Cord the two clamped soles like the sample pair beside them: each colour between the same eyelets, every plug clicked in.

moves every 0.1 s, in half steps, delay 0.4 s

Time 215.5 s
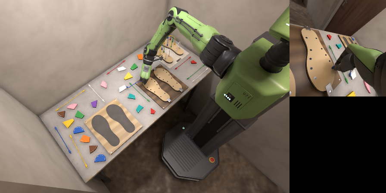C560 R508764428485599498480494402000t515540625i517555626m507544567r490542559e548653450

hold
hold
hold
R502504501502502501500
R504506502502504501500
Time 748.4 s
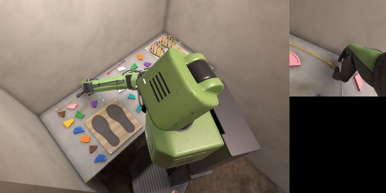C560 R407772413494600502449495586010t518529606i518565607m506544575r490540566e492699384

R498514499
R500508500
R500504500
R500504500
hold
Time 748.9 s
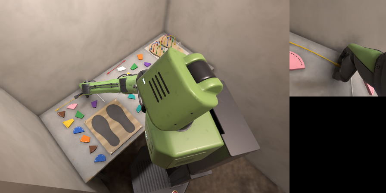C560 R403779412494600498450499586010t518529606i518565607m506544575r490540566e485700379

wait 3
R500504500500500500500
R500506500t499500501
Ri500500501
Rt500504501i500496501
R502508501
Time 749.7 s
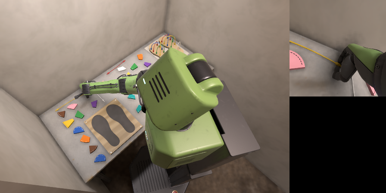C560 R403780412494600497449499586010t518529606i518565607m506544575r490540566e484700378

R502506501t500504500i500495500
Rt500503500i500495500
hold
Rt500499501i500496501
Rt500496501i500496501
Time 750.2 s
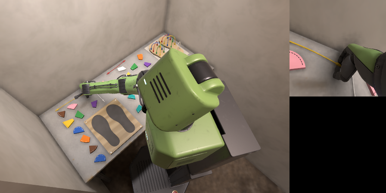C560 R403780412494600497449499586006t517532606i518562608m506544575r490540566e484700378

Ri500496501
Rt501500500i500500499
Rt500504499i500499499m500500498r500500499
Rt501505498i501498498m500500497r500500497
hold
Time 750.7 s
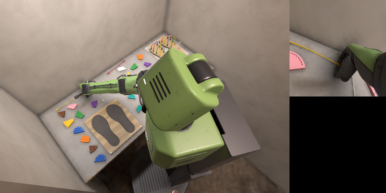C560 R403780412494600497449499586003t517532606i519556608m506544575r490540566e484700378

Rt500503499m500500497r500500497
Rt500502500m500500497r500500497
R502506501m500500497
Ri500497500m500500497r500500497
hold
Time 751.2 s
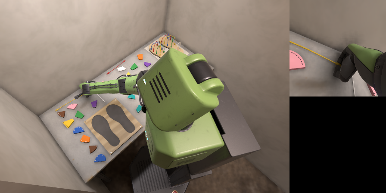C560 R403780412494600497449499586000t518535605i519556606m507544572r490540563e484700378

Rm500500497r500501498
hold
hold
R502500501m500501498r500501499
R502492501
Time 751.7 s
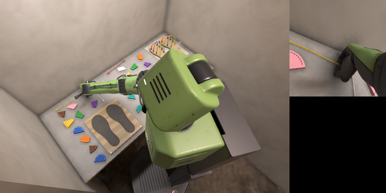C560 R403780412494600497449499586000t518535605i519555607m507544567r490541558e484700378

R500472500503500499500
R497450497506502501500t500504499i500496498
R494432493508502502500
R492422488508502502500
R491416482508502502500
R487418476506502501500
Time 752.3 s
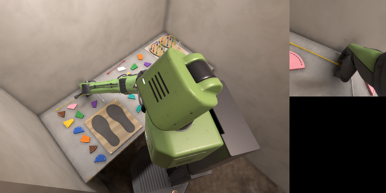C560 R403776412494600499450498586001t518535606i519556608m507545564r490542557e487699381

R478424472504502500500
R466428469
R462428467501500498500
R463428465499500497500
R467432461499500497500
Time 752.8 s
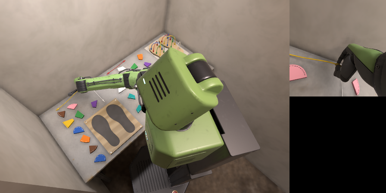C560 R400755408493600506452491587000t517535606i519555608m507545564r490542557e489696386

R474440452497496497500
R484460435494492495500
R490478421492486494500
R493488415491484496500
R493490415489484495500
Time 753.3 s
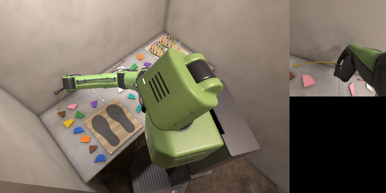C560 R391737399494600506451492587000t517535606i519555608m507545564r490542557e480695383

R494490413490484493500
R494490413490482493500
R492490413489482495500
R493490415489482495500
R494490427491484496500
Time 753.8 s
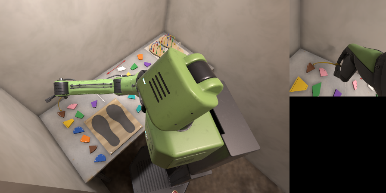C560 R389731378499600498441501580000t517535606i519555608m507545564r490542557e476699373

R496492443493488497500
R496494461495492496500
R498496475496494498500
hold
R500500496
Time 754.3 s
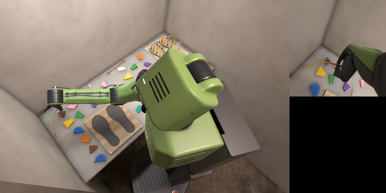C560 R388728357505599489429511570000t517535606i519555608m507545564r490542557e472702361

hold
hold
hold
hold
hold
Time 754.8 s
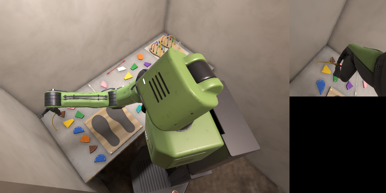C560 R388727352506599487427513567000t517535606i519555608m507545564r490542557e471702359

R501500498
hold
hold
hold
hold
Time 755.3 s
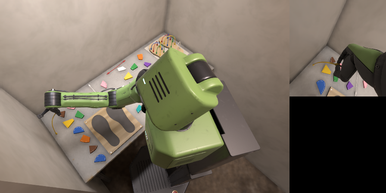C560 R388728352506599487427513567000t517535606i519555608m507545564r490542557e471702359

B500500498
B500500488
B500500473
R501500503 B500500457
B500500444
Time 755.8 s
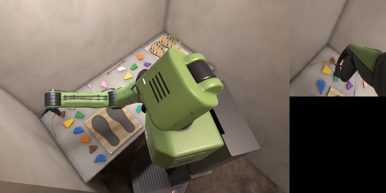C560 R388728352506599487427513567000t517535606i519555608m507545564r490542557e471702359

B500500434
R502500501 B500500429
B500500428
B500500430
B500500435
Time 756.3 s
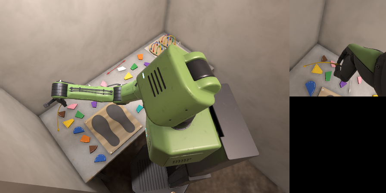C560 R397728373504599486437513576000t517535606i519555608m507545564r490542557e482702370

B500500444
B500500457
B500500472
R496498498 B500500487
R497500497 B494500498
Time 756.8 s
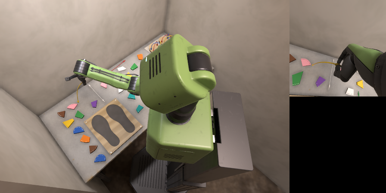C560 R420728407501599486458513590000t517535606i519555608m507545564r490542557e501702382

B482500502
B468500501
R510492498500500500500t501503499i501495498 B456500500
B446500500
B440500501
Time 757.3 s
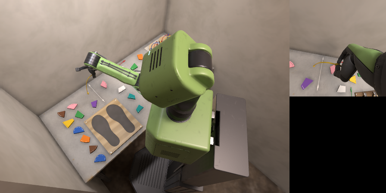C560 R429728415500599485465514593000t517535606i519555608m507545564r490542557e508702383

R500500500 B437500501
B437500500
R500500500 B441500500
B448500500
B458500500
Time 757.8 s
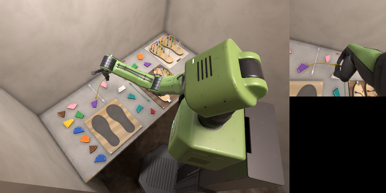C560 R455727408500599485464514592000t518535607i519555608m507545564r490542557e536702376

B470500500
B484500500
B495500504
B500500514
B501500530
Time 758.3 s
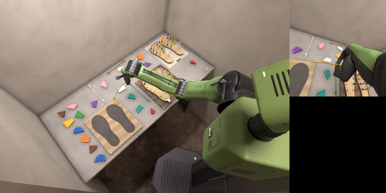C560 R483727402500599485464514592000t518535607i519555608m507545564r490542557e560702370

R499500497 B500500546
R500498496 B500500558
B500500566
B500500571
R498500499 B500500572
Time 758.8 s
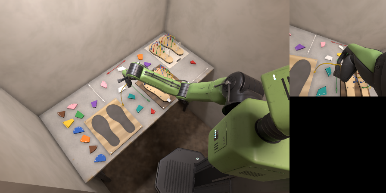C560 R478728395501599485459514590000t518535607i519555608m507545564r490542557e555702367

B500500569
B500500561
B500500551
B500500537
R501500503 B500500522
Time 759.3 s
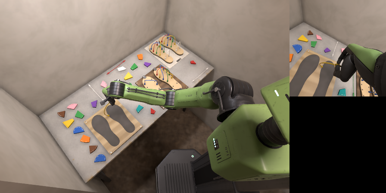C560 R454728361505599486438514577000t518535607i519555608m507545564r490542557e535702354

hold
R501500503
hold
hold
hold
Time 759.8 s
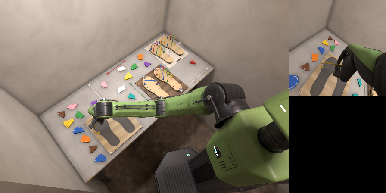C560 R445728340507599487427514567000t518535607i519555608m507545564r490542557e528702346

R497502497498504504500
R498508499496506505500
R506524505498506504500
R516540514
R524556524502502501500
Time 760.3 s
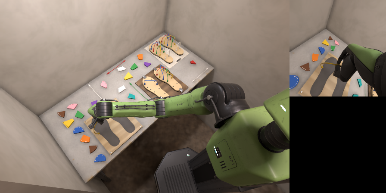C560 R445728341506599487428514568000t518535607i519555608m507545564r490542557e528702346

R534566531504502502500
R539572536504502500500
R539572536504502500500t499503498i501495496
R540570536
R542568537504502502500
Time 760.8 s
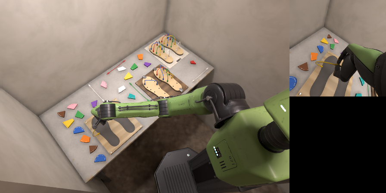C560 R448737344503599487430512571000t518535607i519555608m507545564r490542557e536705350

R541568539
R541568539502500501500
R537566535
R531560528
R523548522
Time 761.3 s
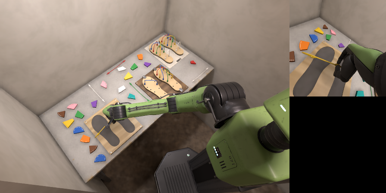C560 R459756354503599490431509572001t517534607i519555607m507545564r490542557e549707356

R518536517
R512522512
R508512506
R503506503
R502504501t500503499i501497499
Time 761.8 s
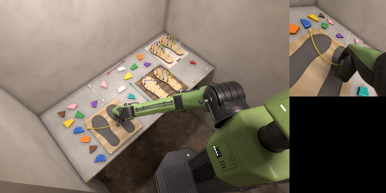C560 R467772362503599490431509572001t517534607i519555607m507545564r490542557e556708359

R500502500t500501500i500499500
Rt500499500i500501500
Rt500497500i499502500
Rt500496500i499504500
Rt500496500i499507500m500500502r500499502
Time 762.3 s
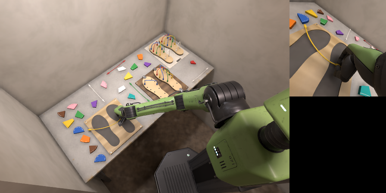C560 R469775363503599490431509572001t517534607i519555608m507545564r490542557e557708359

Rt500499500m500499505r500499505
Rm500499507r500499506
Ri500502500m500499507r500499506
hold
hold
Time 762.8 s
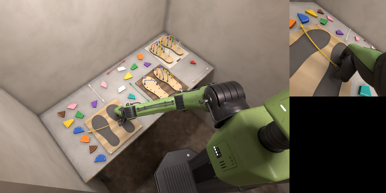C560 R469775363503599490431509572008t517530607i518560608m507545565r490541558e557708359

Rm500500502r500500501
R503500499
R506504496
R507506494498500499500
R506506492
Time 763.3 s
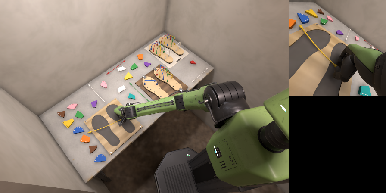C560 R469775363503599490431509572008t517531607i518563608m507544573r490540565e557708359

R505504494
hold
hold
hold
Rt500505500i500495500
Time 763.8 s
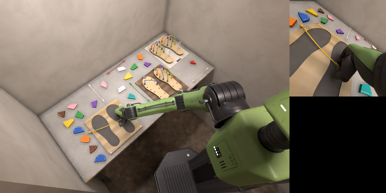C560 R470776362503599489431510572008t517531607i518563608m507543574r490540566e558708359

hold
R500500500
Rt500502500i500495500
Ri500495500
hold
Rt500499499i500499499
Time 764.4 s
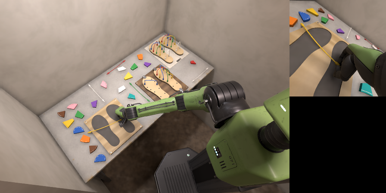C560 R470776362503599489431510572001t517535607i518559608m507543574r490540566e558708359

R500502500t501502498i501498498m500500497r500500498
R500504500r500500497
R501504498t501504498i501496498m500500497
R501504498m500500497r500500497
R500504500m500500497r500500497
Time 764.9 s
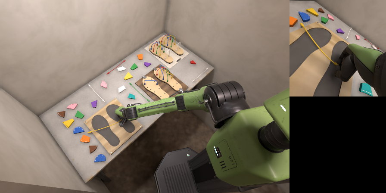C560 R470776362503599489431510572000t517535606i519556608m507543574r490540565e558708359

Rm500500497
Rm500500497r500501497
hold
Rm500500497r500501498
hold
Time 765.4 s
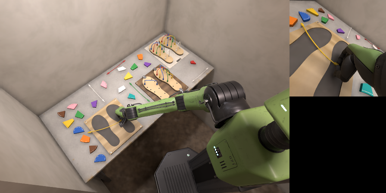C560 R470777362503599489431510572000t518535606i519555607m507544569r490540561e558708359

Ri500497499m500501498r500501499
hold
hold
hold
hold
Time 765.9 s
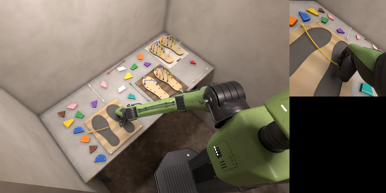C560 R470777362503599489431510572000t518534606i519555607m507544565r490542558e558708359

R497502497
R494500495
R490500493498500499500
R490500493
R490500493
R490500493t500503499
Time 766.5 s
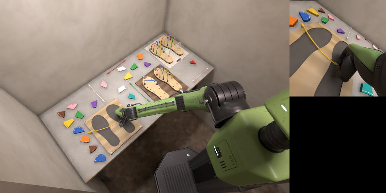C560 R469776361503599489431510572000t517535606i519555607m507545564r490542558e557708358

R494500495t500501500i500499500
Rt500499500i500501500
Rt501498500i500502500
Rt501496501i500504500
Rt500497500i499506500m500499503r500499503
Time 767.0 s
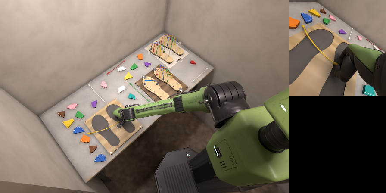C560 R467776360504599488431511572001t517534606i519555608m507545564r490542558e555709357

Ri499505500m500500506r500499505
Ri499504500r500498506
Rm499500506r500499505
Rm499499504
Rm500500502r500500502
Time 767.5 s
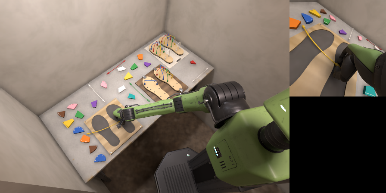C560 R467776359503599488431511571007t517531606i518561608m507544567r490541560e555709357

Rm500500502
Rr500500501
R500498500
R500494500
R500488500
R501478498502500501500
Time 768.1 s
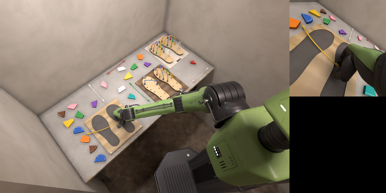C560 R467776359503599488431511572008t517531606i518564608m506543574r490540566e555709357

R501470498503500499500
R498466499504500500500
R498466499
R500474500
R500482500502502501500
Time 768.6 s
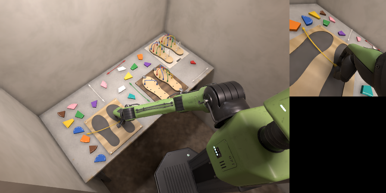C560 R467772359503599489431510572008t517531606i518564608m506543574r490540566e556708358

hold
R501498498500500500500
hold
hold
R500500500
